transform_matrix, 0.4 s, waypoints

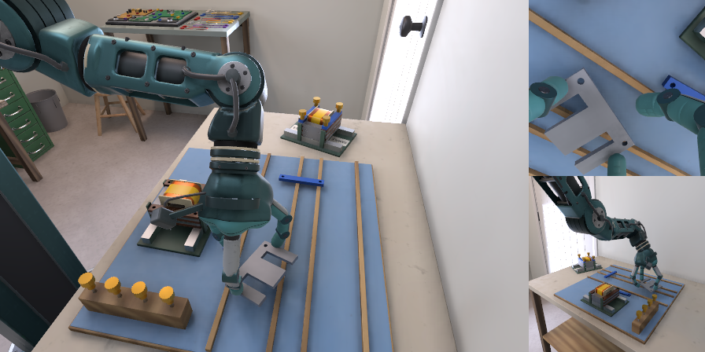R 551 -26 71, -1 1 -100, -14 99 1, 75, tips 0 -55 152, 23 14 149, -48 28 153. Base. Camera 665 -288 455, -21 74 -64, 97 25 -3
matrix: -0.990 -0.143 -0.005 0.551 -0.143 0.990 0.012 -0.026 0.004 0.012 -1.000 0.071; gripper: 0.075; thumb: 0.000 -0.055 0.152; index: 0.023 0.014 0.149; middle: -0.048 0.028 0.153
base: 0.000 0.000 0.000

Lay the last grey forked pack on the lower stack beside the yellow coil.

matrix: -0.841 0.540 0.043 0.543 0.542 0.839 0.054 -0.026 -0.007 0.069 -0.998 0.080; gripper: 0.060; thumb: 0.000 -0.033 0.150; index: 0.023 0.013 0.148; middle: -0.022 0.013 0.148
